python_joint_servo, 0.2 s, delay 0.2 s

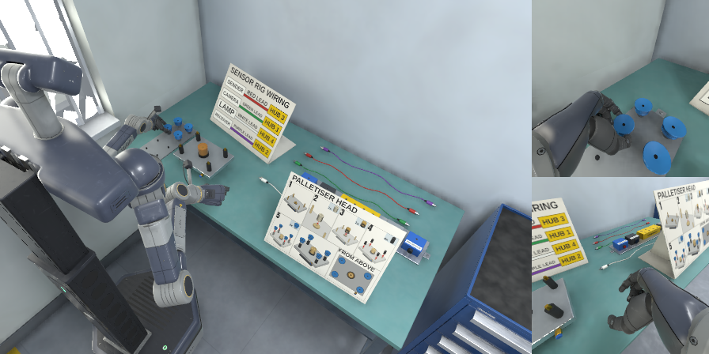R joints -54 -38 27 131 -27 -67 117, 380 -220 114, 56 33 -76, 48 -88 -3, 32, tips 15 14 124, 16 79 125, 6 43 74, -10 40 66, -21 39 60. L joints -15 18 21 79 -18 -47 65, 621 230 42, 48 -34 -81, -58 -81 0, 20, tips 15 -21 124, 16 -71 125, 6 -43 73, -10 -40 66, -21 -40 59. Torso joints 661. Base. Camera -296 -754 1176, 59 29 -76, 48 -88 4
right.servo_j([-0.944, -0.656, 0.463, 2.287, -0.479, -1.176, 2.040])
right.gripper.move(0.032)
right.move_thumb(0.015, 0.014, 0.124)
right.move_index(0.016, 0.079, 0.125)
right.move_middle(0.006, 0.043, 0.074)
right.move_ring(-0.010, 0.040, 0.066)
right.move_little(-0.021, 0.039, 0.060)
left.servo_j([-0.270, 0.312, 0.374, 1.386, -0.313, -0.825, 1.137])
left.gripper.move(0.020)
left.move_thumb(0.015, -0.021, 0.124)
left.move_index(0.016, -0.071, 0.125)
left.move_middle(0.006, -0.043, 0.073)
left.move_ring(-0.010, -0.040, 0.066)
left.move_little(-0.021, -0.040, 0.059)
torso.move(0.661)
base.move(0.000, 0.000, 0.000)

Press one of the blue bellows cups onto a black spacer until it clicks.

right.move_index(0.015, 0.079, 0.125)
left.servo_j([-0.270, 0.312, 0.374, 1.387, -0.313, -0.825, 1.137])
left.gripper.move(0.004)
left.move_thumb(0.020, -0.061, 0.109)
left.move_index(0.022, -0.033, 0.109)
left.move_middle(0.006, -0.043, 0.069)
left.move_ring(-0.010, -0.040, 0.061)
left.move_little(-0.020, -0.041, 0.056)
